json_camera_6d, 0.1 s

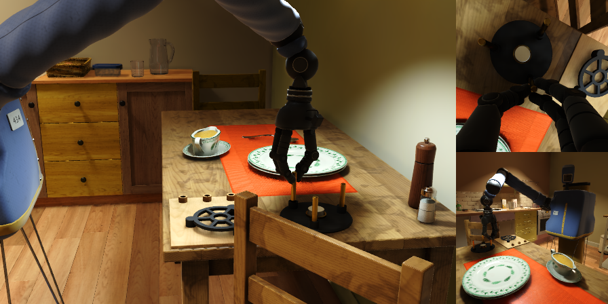R 160 53 1255, -6 98 18, -90 3 -44, 0, tips 0 -12 176, 15 14 179, -15 5 176. Base. Camera 1254, 1 -96 -29
{"arm": {"position": [0.160, 0.053, 1.255], "rotation": [0.441, 0.184, -0.878, -0.896, 0.030, -0.444], "gripper": 0.000, "thumb": [0.000, -0.012, 0.176], "index": [0.015, 0.014, 0.179], "middle": [-0.015, 0.005, 0.176]}, "base": [0.000, 0.000, 0.000]}

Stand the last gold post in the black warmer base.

{"arm": {"position": [0.161, 0.058, 1.257], "rotation": [0.442, 0.184, -0.878, -0.895, 0.030, -0.444], "gripper": 0.000, "thumb": [0.000, -0.005, 0.173], "index": [0.015, 0.004, 0.175], "middle": [-0.015, 0.004, 0.176]}, "base": [0.000, 0.000, 0.000]}
